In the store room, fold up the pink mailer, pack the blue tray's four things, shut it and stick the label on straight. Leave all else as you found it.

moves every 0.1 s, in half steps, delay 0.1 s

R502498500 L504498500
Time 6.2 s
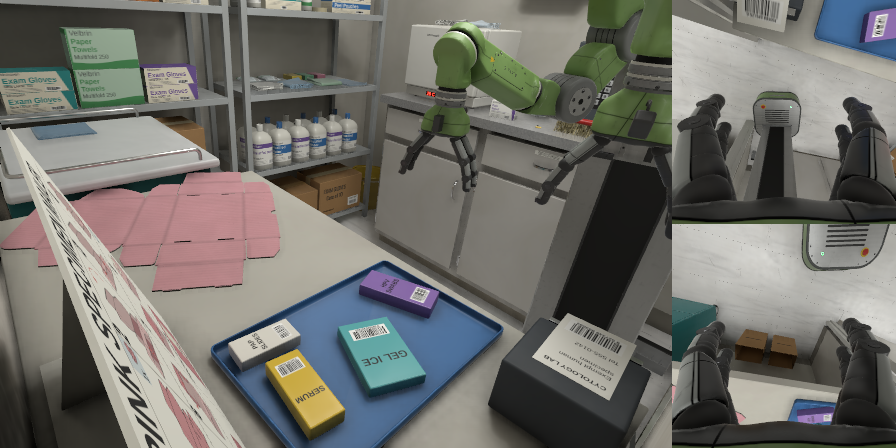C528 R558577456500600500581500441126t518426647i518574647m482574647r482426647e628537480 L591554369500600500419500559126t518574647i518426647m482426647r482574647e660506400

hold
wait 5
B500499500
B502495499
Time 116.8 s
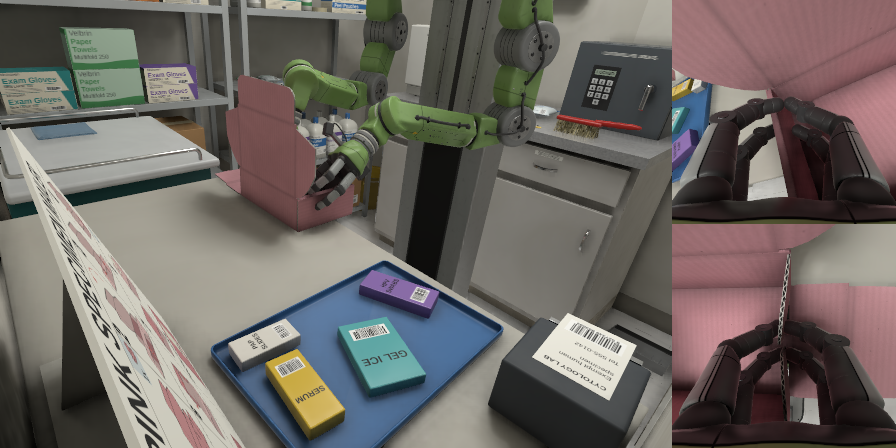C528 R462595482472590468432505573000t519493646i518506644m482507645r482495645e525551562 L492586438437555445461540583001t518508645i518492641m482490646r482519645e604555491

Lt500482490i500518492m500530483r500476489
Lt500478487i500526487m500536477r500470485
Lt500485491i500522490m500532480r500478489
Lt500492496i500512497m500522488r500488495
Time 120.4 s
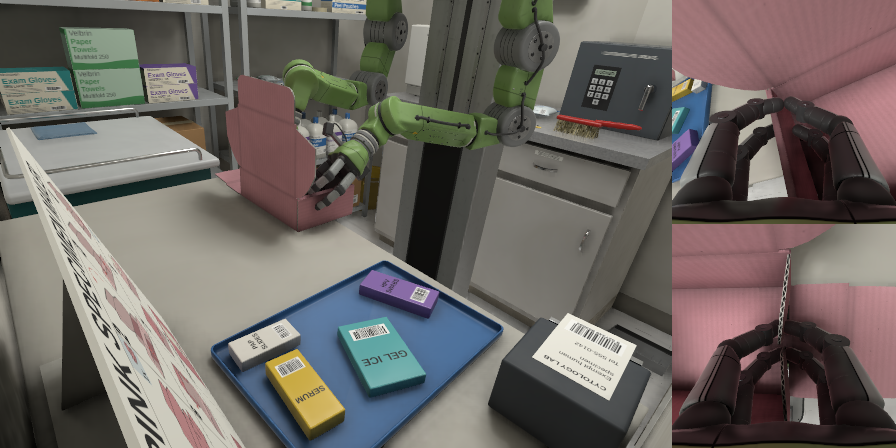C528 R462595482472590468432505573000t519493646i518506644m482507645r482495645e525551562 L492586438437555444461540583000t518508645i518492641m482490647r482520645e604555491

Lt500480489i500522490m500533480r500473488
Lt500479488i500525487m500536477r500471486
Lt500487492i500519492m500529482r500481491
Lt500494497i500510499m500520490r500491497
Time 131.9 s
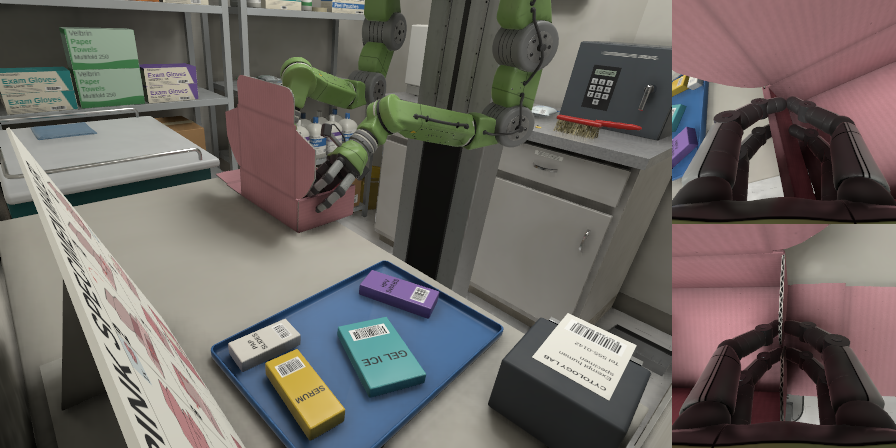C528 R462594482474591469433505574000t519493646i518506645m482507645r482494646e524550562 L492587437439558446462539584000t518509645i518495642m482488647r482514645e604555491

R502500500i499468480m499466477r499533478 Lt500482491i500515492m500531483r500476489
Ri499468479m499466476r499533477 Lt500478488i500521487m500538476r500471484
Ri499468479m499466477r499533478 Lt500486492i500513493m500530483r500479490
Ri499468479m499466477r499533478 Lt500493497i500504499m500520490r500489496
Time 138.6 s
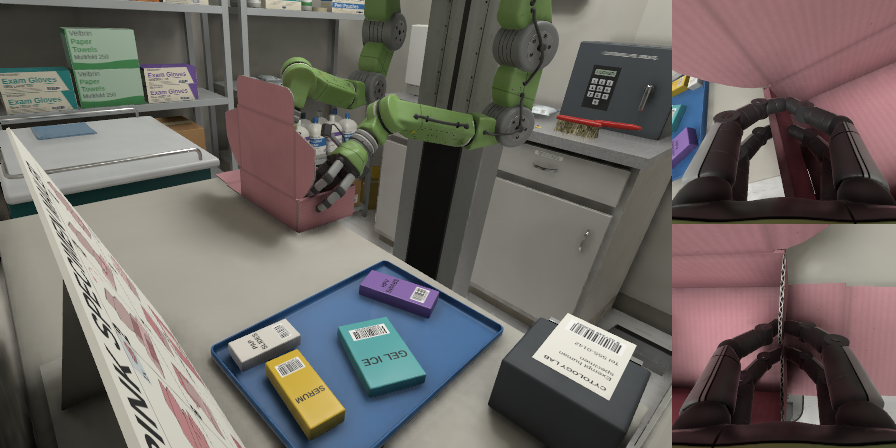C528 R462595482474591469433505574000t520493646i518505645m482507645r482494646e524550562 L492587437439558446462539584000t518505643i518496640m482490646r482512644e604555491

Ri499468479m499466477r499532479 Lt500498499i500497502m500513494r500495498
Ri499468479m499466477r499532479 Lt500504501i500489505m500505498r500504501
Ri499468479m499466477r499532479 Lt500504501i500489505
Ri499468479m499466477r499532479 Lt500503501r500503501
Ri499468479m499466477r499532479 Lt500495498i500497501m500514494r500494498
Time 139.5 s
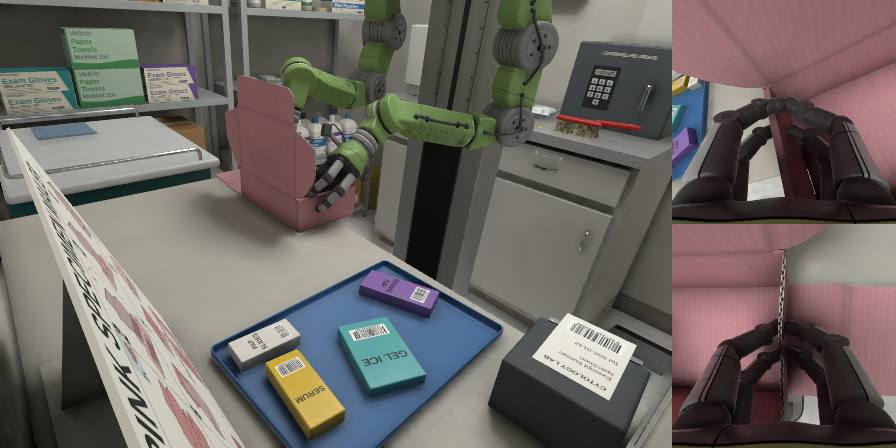C528 R462595482474591469433505574000t520493646i518505645m482507645r482494646e524550562 L492587437439558446462539584000t518505643i518496640m482490646r482512644e604555491

Ri499468479m499466477r499532479 L502520502t500498499i500498502m500515494r500495498
Ri499468479m499466477r499532479 L502524502t500505502i500489505m500505498r500504502
Ri499468479m499466477r499532479 L502528500m500506498
L502532500
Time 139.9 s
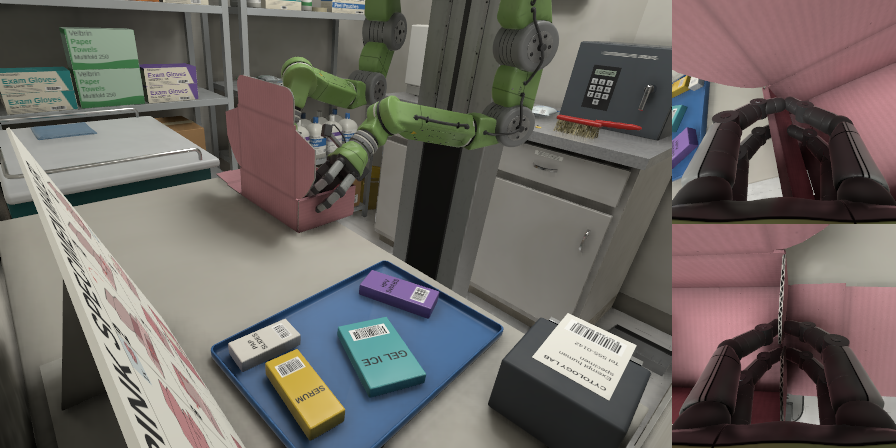C528 R462594482473591469433505574000t520493646i518505645m482507645r482494646e524550562 L492587437439557445461539584000t518507644i518494641m482488647r482512644e604555491

L504534498t500492496i500504499m500521491r500489495
L504534496t500481490i500518491m500534481r500476487
Lt500478487i500524487m500540476r500472483
Lt500485491i500519491m500535480r500479488
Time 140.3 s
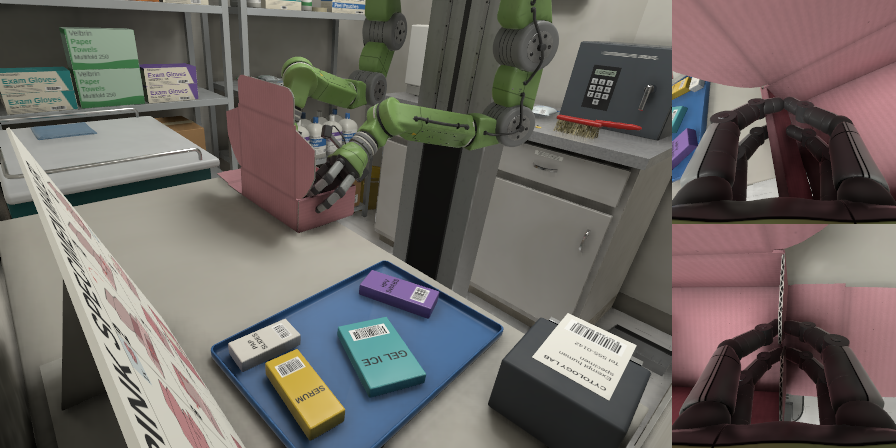C528 R463594483473591469433505574000t520493646i518505645m482507645r482494646e524550562 L491587437438556445462540583000t518504643i518493640m482487646r482510643e604555491

Lt500493496i500510498m500526488r500488495
Lt500500499i500500502m500517494r500497499
Lt500506503i500491506m500507499r500506503
Lt500506502m500508498r500506502
hold
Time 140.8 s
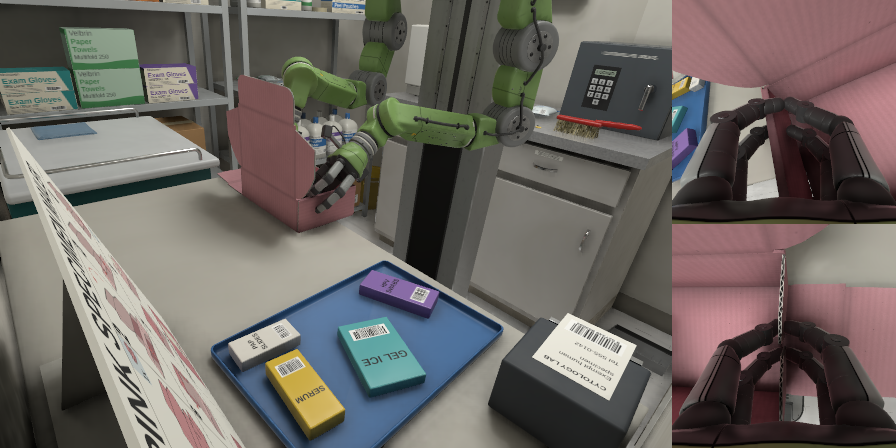C528 R463594483473591469433505574000t520493646i518505645m482507645r482494646e524550562 L491587438438556445461540583000t518507644i518492641m482486647r482512644e604555491

Lt500491496i500506499m500523490r500488495
Lt500481490i500519491m500536480r500474487
Lt500478488i500524487m500540476r500472484
Lt500486492i500518491m500534480r500480489
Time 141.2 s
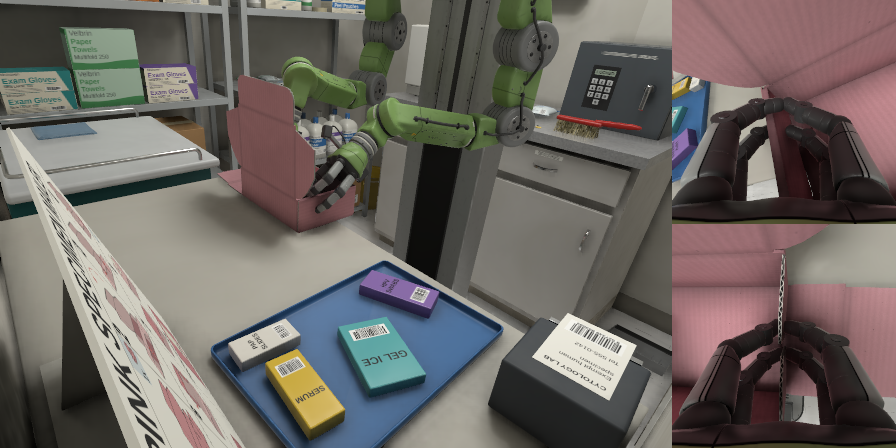C528 R463594483473591469433505574000t520493646i518505645m482507645r482494646e524550562 L491587437438556445461540583000t518504643i518493640m482487647r482509643e604555491

Lt500493497i500509498m500525488r500489495
Lt500501500i500499503m500516494r500498500
Lt500506502i500491505m500507498r500506502
Li500491505m500508498r500506502
Lt500503501i500493504m500510497r500504501
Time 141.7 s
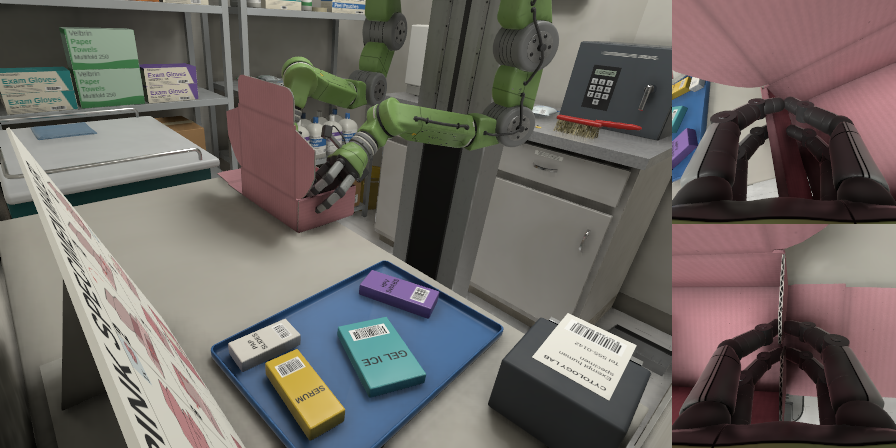C528 R463594483473591469433505574000t520493646i518505645m482507645r482494646e524550562 L491587438438556445461540583000t518507644i518492641m482486647r482512644e604555491

Lt500490496i500508498m500525489r500487495
Lt500480489i500520490m500537479r500474486
Lt500479488i500524487m500540475r500472484
Lt500487492i500517492m500534481r500481489
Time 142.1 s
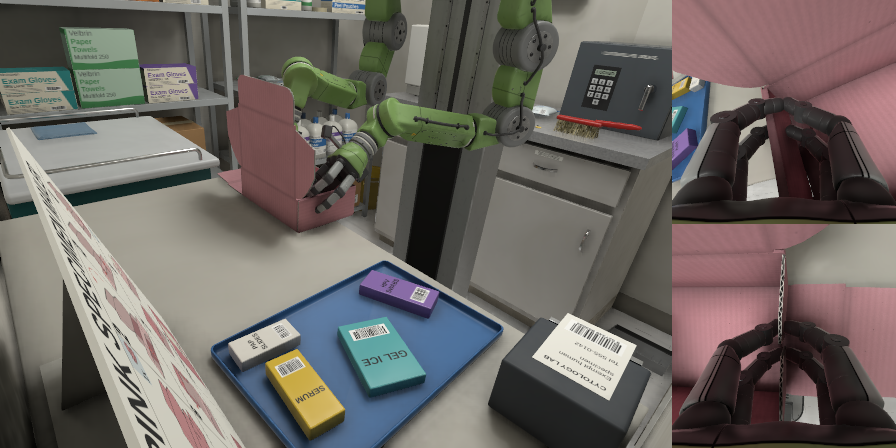C528 R463594483473591469433505574000t520493646i518505645m482507645r482494646e524550562 L491587437438556445461540583000t518503643i518493640m482487647r482509643e604555491

Lt500494497i500508499m500524489r500489496
Lt500501500i500498503m500515494r500499500
Lt500506503i500491506m500507498r500506503
Lt500505502r500506502
hold
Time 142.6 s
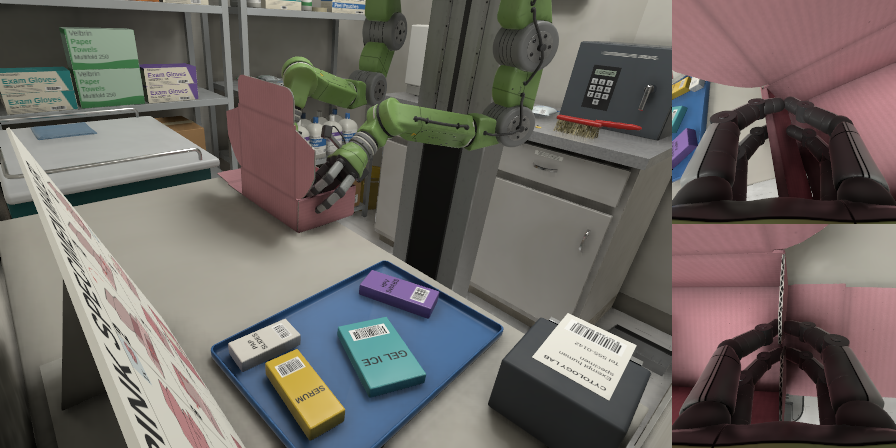C528 R463594483473591469433505574000t520493646i518505645m482507645r482494646e524550562 L491587438438556445461540583000t518507645i518492641m482486647r482512644e604555491

Lt500491496i500506499m500524490r500488495
Lt500481489i500519491m500536480r500474487
Lt500479487i500524487m500540475r500471483
Lt500488493i500516493m500532482r500482490
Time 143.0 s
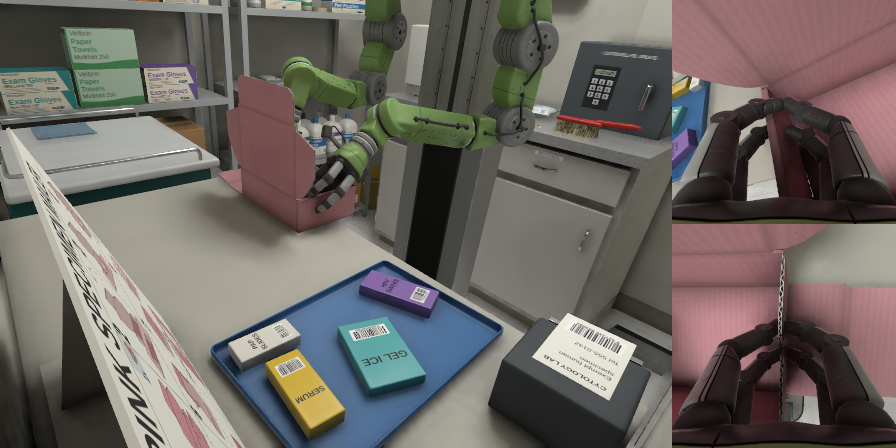C528 R463594483473591469433505574000t520493646i518505645m482507645r482494646e524550562 L491587437438556445461540583000t518503643i518493640m482487647r482509643e604555491

Lt500495497i500506499m500523489r500491496
Lt500502501i500497504m500513495r500501500
Lt500506503i500491506m500508498r500506503
Lt500505502r500506502
Lt500500499i500496503m500513495r500500501
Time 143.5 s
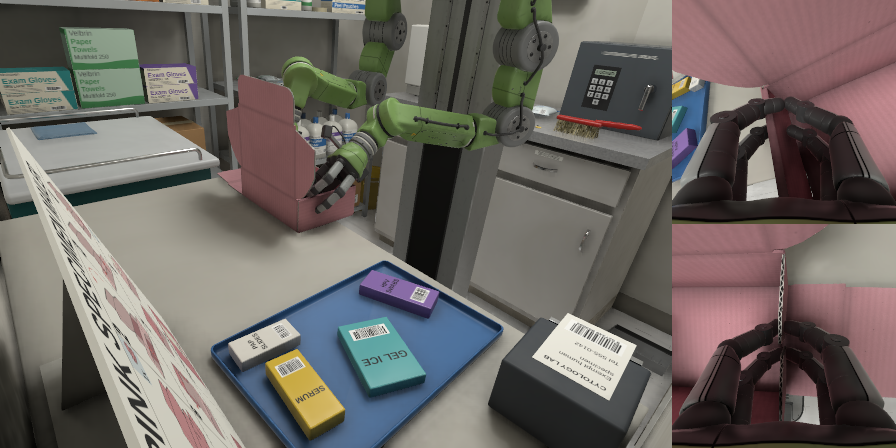C528 R463594483473591469433505574000t520493646i518505645m482507645r482494646e524550562 L491587438438556445461540583000t518508645i518493641m482486648r482512644e604555491

Lt500488494i500510497m500527487r500484493
Lt500479488i500522488m500539476r500471484
Lt500481489i500523488m500539476r500474484
Lt500489493i500515494m500532482r500482490
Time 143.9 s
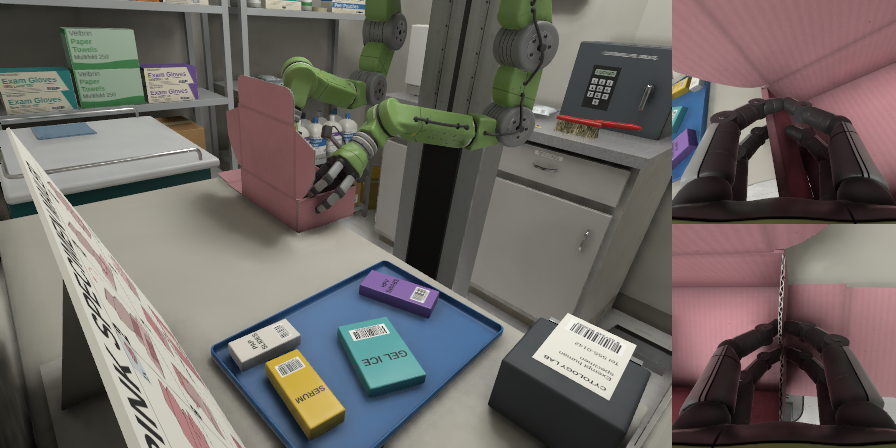C528 R463594483473591469433505574000t520493646i518505645m482507645r482494646e524550562 L491587437438556445461540583000t518503643i518494639m482487647r482509643e604555491

Lt500496498i500506500m500523490r500491496
Lt500503501i500496504m500513495r500501500
Lt500506503i500491506m500508498r500506502
Lt500505502
Lt500500499i500495504m500513495r500501500
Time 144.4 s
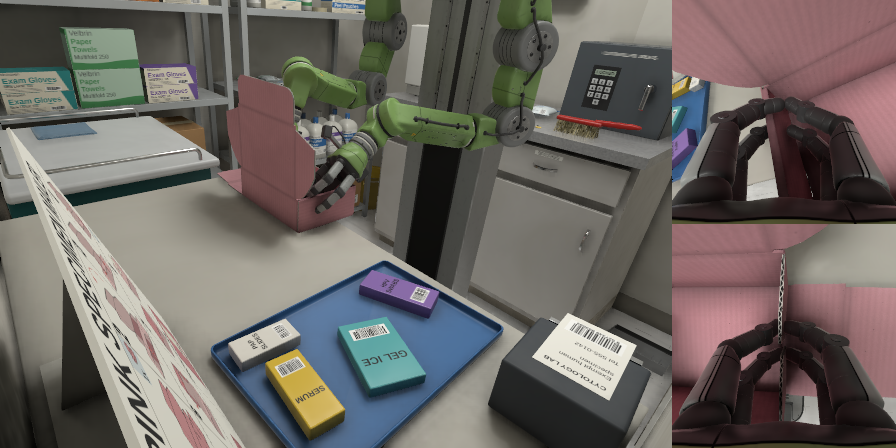C528 R463594483473591469433505574000t520493646i518505645m482507645r482494646e524550562 L491587437438556445461540583000t518508645i518493641m482486648r482512644e604555491

Lt500488494i500510497m500527487r500484493
Rt499524486 Lt500479488i500522488m500539476r500472484
Lt500481489i500523487m500539475r500474485
Lt500489494i500515494m500532483r500482491
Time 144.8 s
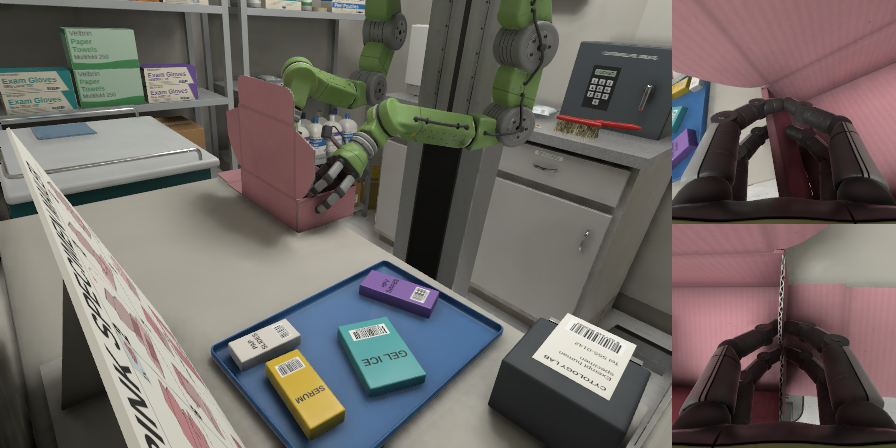C528 R463594483473591469433505574000t519493646i518505645m482507645r482494646e524550562 L491587437438556445461540583000t518504642i518494640m482487647r482509643e604555491

Lt500496498i500505500m500523490r500491497
Lt500503501i500496504m500513495r500501501
Lt500506502i500490505m500508497r500506502
L504522500t500507502i500490505m500506497r500506502
L504512498t500509502i500488506m500502498r500505502
L506500495506500497500t500510502i500488506m500500499r500503502
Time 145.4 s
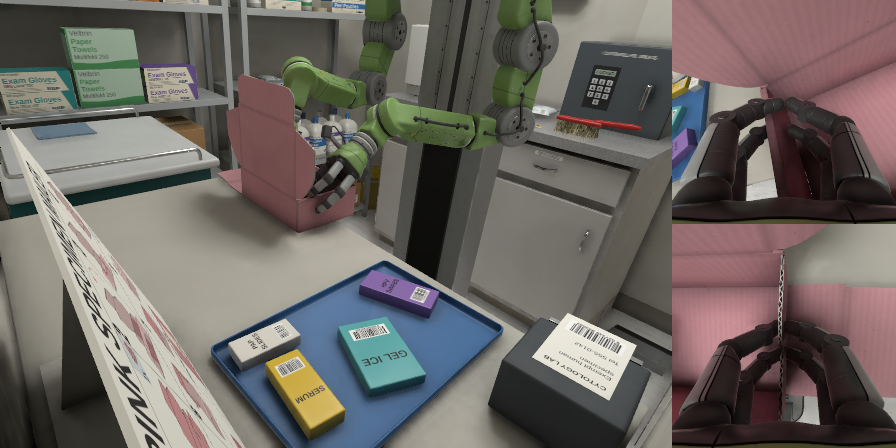C528 R463594483473591469433505574000t519493646i518505645m482507645r482494646e524550562 L491587438439556445462540583002t518509644i518492641m482485648r482513644e604555491

L506490495t500509502i500487506m500498499r500503502
L502482496t500506501i500486506m500498499r500503501
L502478500i500487504r500503500
L502480502t500504500i500484503m500496498r500506500
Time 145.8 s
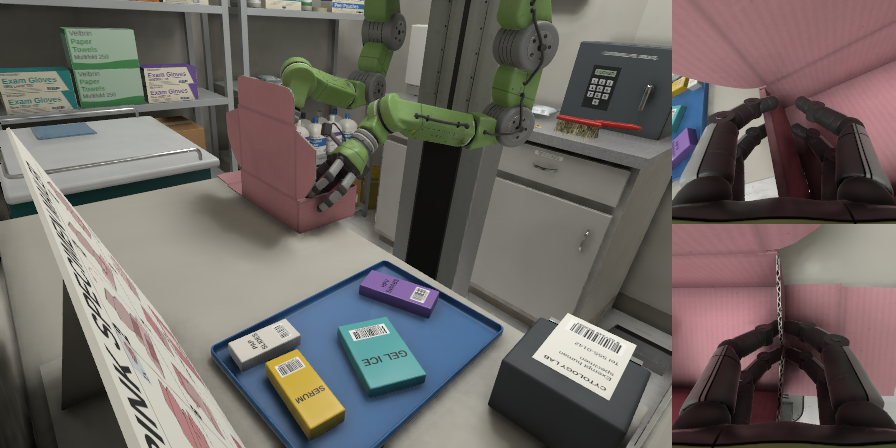C528 R462594482474591469433505574000t519493646i518505645m482507645r482494646e524550562 L492586437439559446462539584019t518520647i518486645m482480647r482517647e604555491

L502486502i500483503m500497498
Li500483502
Li500483502
hold
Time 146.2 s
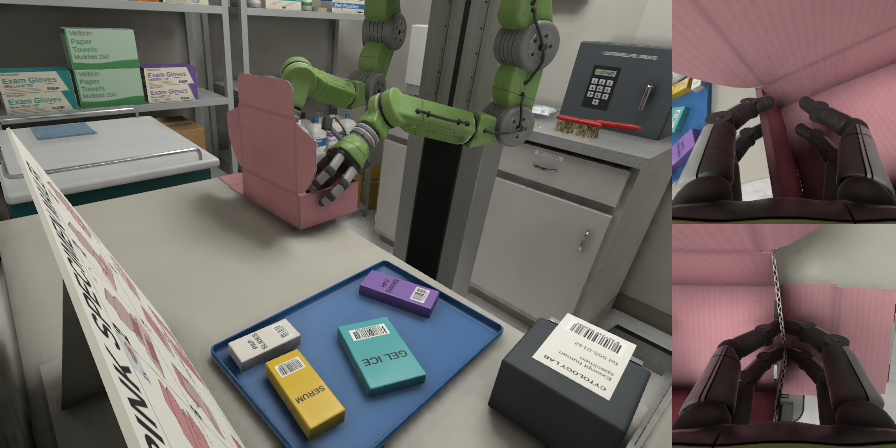C528 R462594482474591469433506574000t519493646i518506645m482506645r482494646e524550562 L492583437439559447463538584027t518524647i518482646m482474646r482523647e604555491

L502496498t500499500i500484503m500503500
Ri500467478m500467478 Li500483503m500504500
Lm500505500
Li500482503m500506499
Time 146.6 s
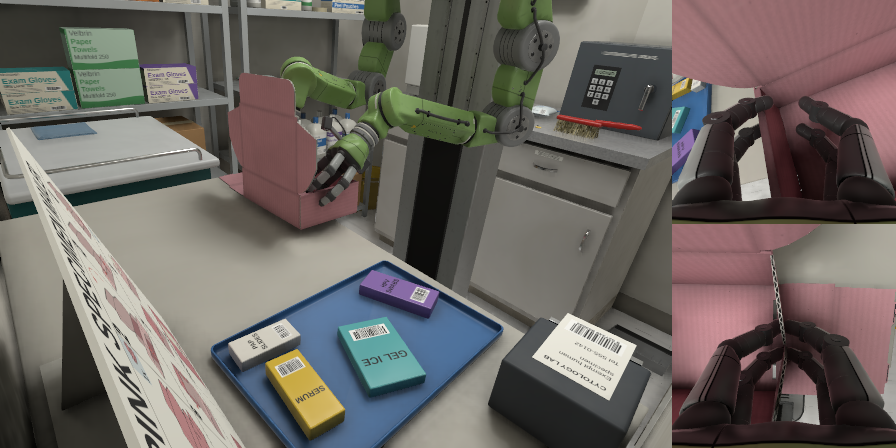C528 R462594482474591469433506574000t519493646i518506645m482506645r482494646e524550562 L492583437439559447463538585027t518523647i518480646m482473647r482523647e604555491

L502498500
L500502502496504496500i500481503m500507499
L501510506491510489500i500480503m500508499
L501514508488514485500
L501514508486514483500m500509498
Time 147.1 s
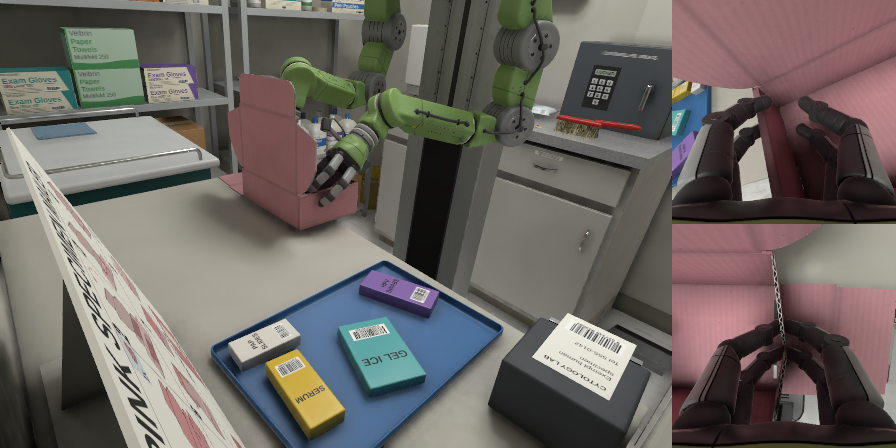C528 R462594482474591469433506574000t519493646i518506645m482506645r482494646e524550562 L492585438440560447467542585029t518523647i518478646m482473647r482523647e604555491

L501514508486514483500m500510498
L501516510488516483500i500500499m500507498
L503504508495510488500i500512498
L502488504i500514498m500504499
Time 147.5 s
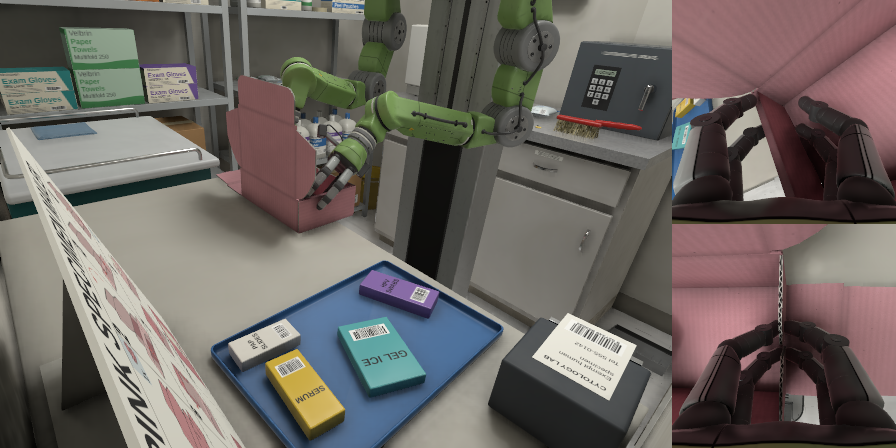C528 R462595482474591469433505574000t519493646i518505645m482506645r482494646e524550562 L492588439441562448482553583045t518523647i518462649m482479646r482523647e603555490

L502478502504498500500i500514498
L502474502506496501500t500502500m500499500r500502500
L502478500515484509500i500503499m500497500
L504484498528472517500i500499500m500496500
